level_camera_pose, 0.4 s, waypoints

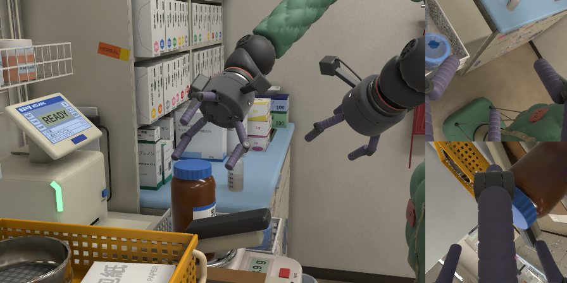R -28 196 709, -43 53 -73, 27 85 46, 102. L 211 198 815, -31 57 76, 28 -71 65, 85. Camera 473, 0 25 97, 100 1 0
R493549427457553427527585546102 L553550454469557576528429565085

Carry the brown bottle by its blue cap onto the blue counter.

R491552424457553427527585546102
